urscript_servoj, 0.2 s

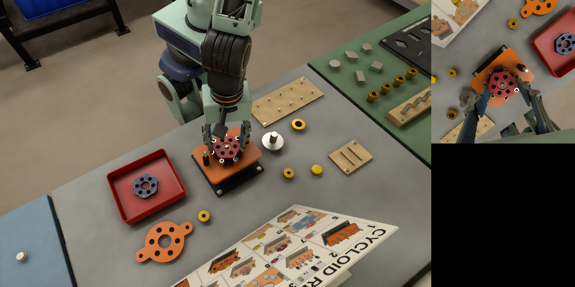R joints 4 29 -42 126 32 38 -28, 315 -245 105, -2 1 -100, -66 -75 1, 69. Torso joints 422. Base. Camera 566 -515 682, -39 36 -85, 73 69 -4
servoj([0.0673, 0.5082, -0.7384, 2.1956, 0.5507, 0.6556, -0.4811])
rq_move(127)
set_torso([0.422])
set_base([0.000, 0.000, 0.0000])

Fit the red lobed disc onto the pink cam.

servoj([0.0816, 0.4942, -0.7195, 2.2261, 0.5763, 0.6048, -0.5086])
rq_move(145)
set_base([0.000, 0.000, -0.0001])
